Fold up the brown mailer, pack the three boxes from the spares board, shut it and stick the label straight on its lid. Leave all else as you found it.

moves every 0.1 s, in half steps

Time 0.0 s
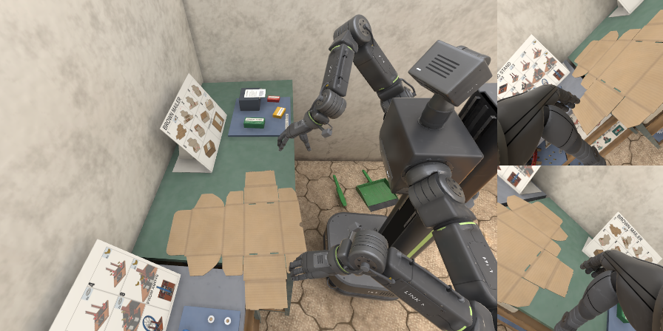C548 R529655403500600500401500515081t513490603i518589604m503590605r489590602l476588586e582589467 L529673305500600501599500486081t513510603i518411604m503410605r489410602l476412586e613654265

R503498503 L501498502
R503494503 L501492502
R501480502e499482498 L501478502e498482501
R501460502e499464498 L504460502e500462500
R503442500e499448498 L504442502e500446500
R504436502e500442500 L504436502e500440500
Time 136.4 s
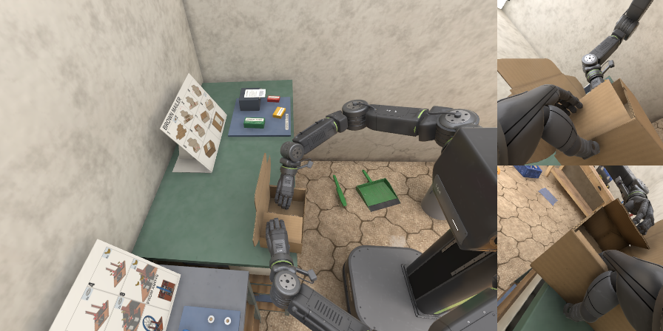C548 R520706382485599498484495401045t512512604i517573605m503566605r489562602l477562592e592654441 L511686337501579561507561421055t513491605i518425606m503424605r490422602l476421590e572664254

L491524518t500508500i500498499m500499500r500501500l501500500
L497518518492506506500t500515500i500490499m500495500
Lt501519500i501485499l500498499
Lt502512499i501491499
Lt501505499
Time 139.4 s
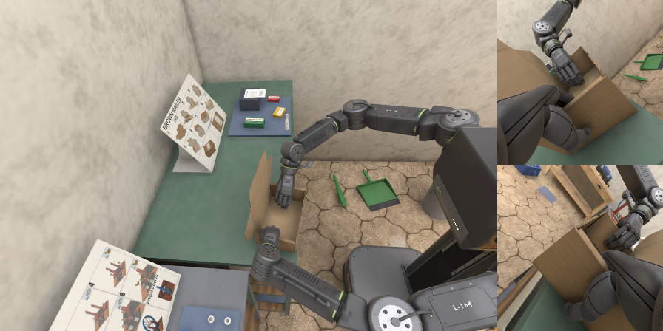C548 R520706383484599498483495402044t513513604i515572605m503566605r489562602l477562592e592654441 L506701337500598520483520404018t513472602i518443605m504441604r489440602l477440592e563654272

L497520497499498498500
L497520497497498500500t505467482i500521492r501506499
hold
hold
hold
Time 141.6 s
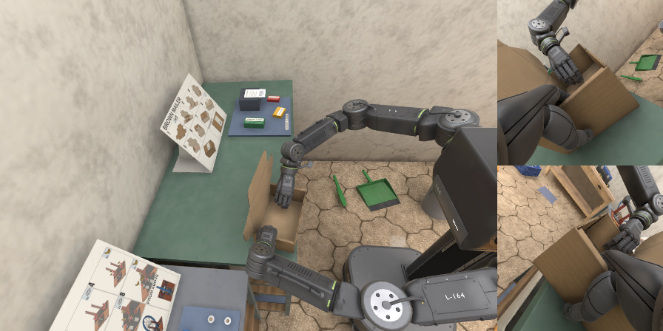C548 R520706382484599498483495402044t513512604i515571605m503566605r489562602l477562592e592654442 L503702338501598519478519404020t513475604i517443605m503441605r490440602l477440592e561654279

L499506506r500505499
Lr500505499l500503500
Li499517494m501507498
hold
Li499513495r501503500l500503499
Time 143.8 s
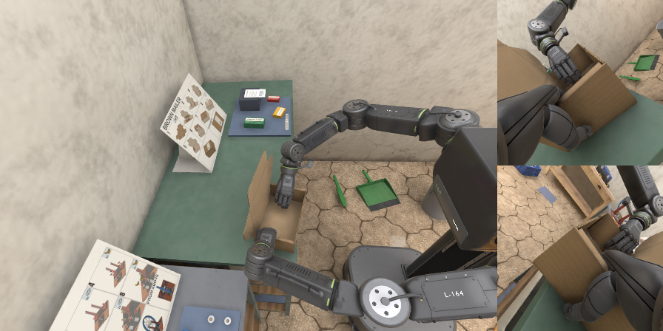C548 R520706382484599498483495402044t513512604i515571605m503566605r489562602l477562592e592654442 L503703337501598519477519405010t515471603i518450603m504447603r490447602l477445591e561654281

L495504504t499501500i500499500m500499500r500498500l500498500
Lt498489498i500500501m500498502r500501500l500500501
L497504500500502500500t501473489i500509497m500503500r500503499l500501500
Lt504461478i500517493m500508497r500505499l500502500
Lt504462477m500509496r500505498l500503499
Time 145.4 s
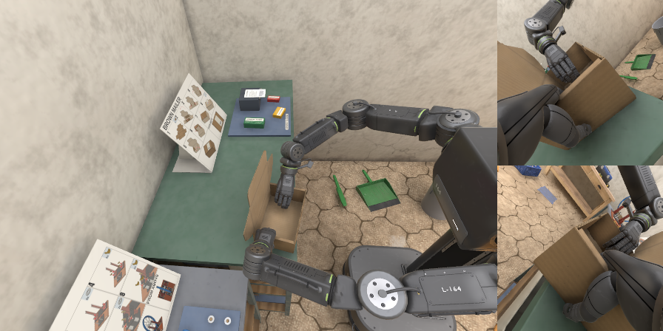C548 R520706382484599498483495402044t513512604i515571605m503566605r489562602l477562592e592654442 L502704337501598517474517405004t514469603i518453603m504451603r489450601l477446592e561653284

L500528503
L500528503t504466479m500504498l500502500
L500528503t504468481i498511495
L500530503t502475488i499508496m500502499r500502499l500501500
Lt501491497i500503499m500501500r500501500l501500500
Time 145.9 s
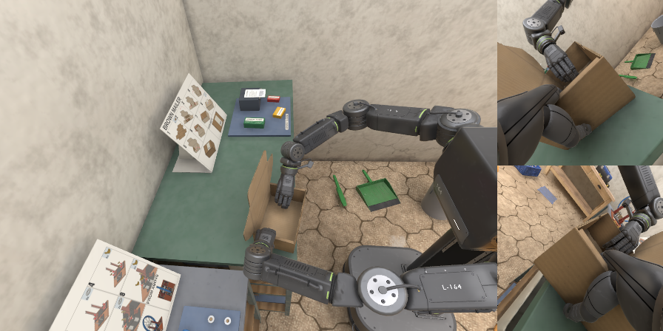C548 R520706382484599498483495402044t512512604i515571605m503566605r489562602l477562592e592654441 L502704337500599517474517405004t514469603i518453603m503451603r489450601l476446592e561653286

L500532503t500499500i501500500m500500501r501500500l501500500
L500534503t500499500r501500500
L500534500r500500499
Lm500501499r499500500
L500532497t499500500i499496502m500497502r499498501
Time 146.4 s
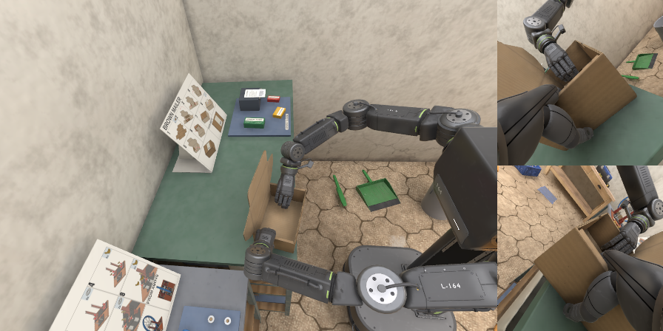C548 R520706383484599498483495402044t512512604i515572605m503566605r489562602l477562592e592654441 L502705338500598519475518405009t514474604i518453603m503451603r490450601l477445592e561654287

Lt499493498i499497501m500498501r500502501
Lt500484495i499502500m500501501
Lt502474490i499509497m500505498l500501500
Lt502474490i500509497
Lt502476491i500505498
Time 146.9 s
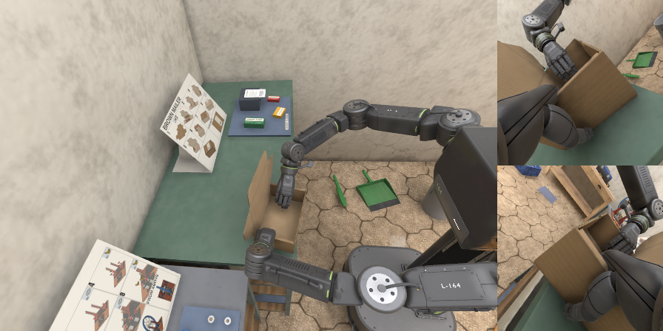C548 R520706383484599498483495402044t512512604i515572605m503566605r489562602l477562592e591654441 L502706338499598518475517405006t514473604i517456603m503453603r489452602l477446592e561654287

Lt501481493i500501499m500499500
R498520501505500496500m500501501l500501500 Lt500488496i500497501m500498501
R497516503503504495500t501498501i503495501m500502501r500502500l500503500 Lt500491497i500496501m500497501r500501500
R494512505499508493500i503496501r500506500l500506500 Lt499493498i500496501
R494508508496512493500t501497501i503497501m500503500r500508500l500508500 Lt499494499i500496501m500498501
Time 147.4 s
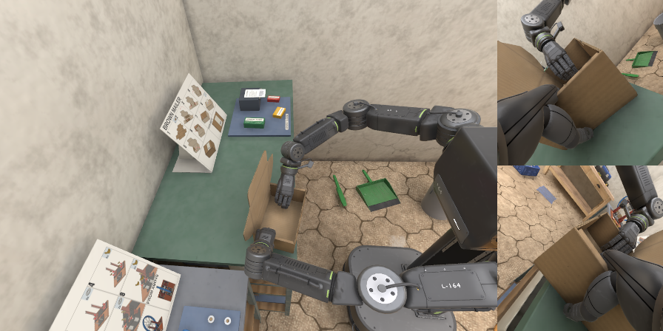C548 R520706383485599498481495402045t512512604i515572605m503567606r489563602l477565592e592654441 L502706338499598518475517405010t514474604i517452604m503451604r489453602l476446592e561654287

R491504511494516492500t501500500m500499500r500504500l500504500
R489500512492516491500i501496500m500499500 Lt500489497i500501500
R488496510491518492500m500496500r500497500l500497500 Lt500488497m500501500
R486494509491518492500i500496500 Lt500489497
R488490507489518493500i500495500m500495500r500495500l500495500 Lt500490497
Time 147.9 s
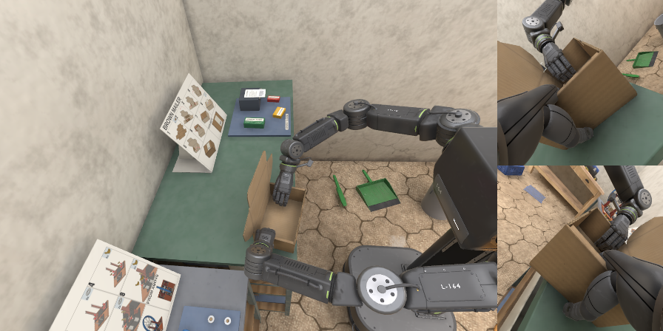C548 R519705384490599494471491405042t513513604i517569605m503566606r489566602l477568592e592655442 L501706338499598518475517405010t514473605i517452604m503451604r489453602l477446592e561654286

R489492509491516495500i500495500 Lt499492498i500499500m500499500
R491492508491512495500i500495500m500495500r500495500l500495500 Lt499494498i500498500
R494496508490508498500i500495500 Lt499496499i500497501
R495498507490506501500t500504500i500498500m500499500r500495500l500495500 Lt499495499i500498501
R496502508491502502500t501519496i500491498m500495498 Lt499491498i500501500m500501500
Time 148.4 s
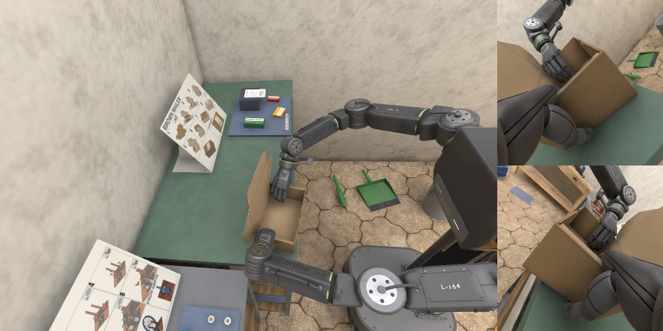C548 R518703385491599489463487408036t513513604i517562605m503560605r489561602l477562592e594655443 L501706338499598519475518405012t514474605i517449604m503450605r489452602l477446592e561654286

R498504507491502502500t500505500i500495500m500495500r500495500l500496500 Lt500487496i500504499
R498508507491500502500t500504500i500495500l501500500 Lt500488497i500503499
R498514507t499495502i500498501m500496501r500496500l500501500 Lt500491497i500501500
R498522504t500501500i500499500m500499500l500499500 Lt499493498i500498500m500499500
R498530504t502519495i500490497m501495498l500499500 Lt499494499i500497501
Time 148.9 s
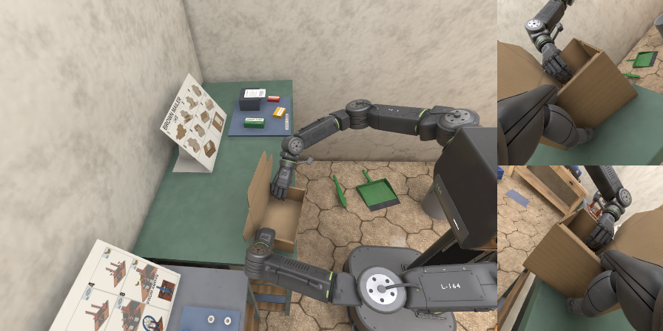C548 R518704387490598485463482409022t513520604i517555605m503554605r489554602l477560592e595656444 L501706338499598518475517405011t514475605i517452604m503451604r489453602l477446592e561654287

R497532503t504535485i500482493m501490496l500498500 Lt499495499
R497534503t505538479i499479491m501488495l500497500 Lt499492498i500499500
R498534501t505534481i499486494r500496500 Lt500490497i500501499
R498534501t504533482r500494500 Lt500491498i500501500
Rt504530485i503490496m500496499 Lt500490497i500501500
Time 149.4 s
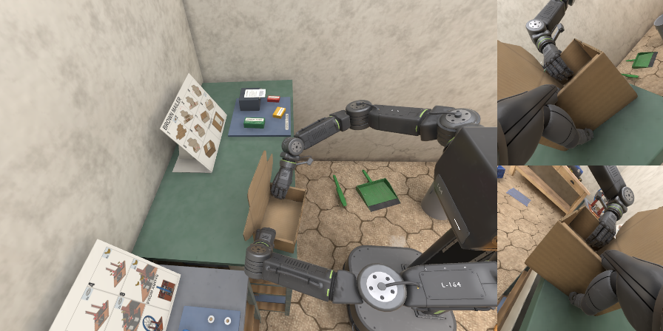C548 R518705387489598486463483409004t513529603i514545602m504547602r489552602l476558592e595657444 L502706338499598517475517404013t513475605i517450604m503450605r489453602l477446592e561654288

Rt503524489i503493497m500497499l501498500 Lt501486496i500503500m500502500r500501500
Rt502517493i502496499m500499500
Rt501511496i500499500m499501500r500497499 Lt501488497i500501500m500501500
Rt501507498i500502501m499502501l500499500 Lt501490497i500499500m500499500
Rt500504499i500503501 Lt501492498i500497500
R497530503t500501500i500504501m500503501r500499499 L501526494t500494499i500497501
